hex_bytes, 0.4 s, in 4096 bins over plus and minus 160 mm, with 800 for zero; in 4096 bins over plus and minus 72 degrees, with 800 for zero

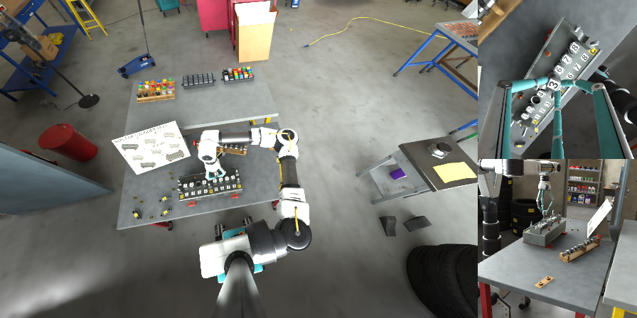R -138 905 355, 1 100 0, 27 0 -96, 24, tips 0 -29 199, 12 7 198, -11 7 198. Base. Camera 1133, 0 89 46, 100 0 0

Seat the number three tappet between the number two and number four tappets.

3A07B9A098047FF86CF20800800800800800800800800800800800800
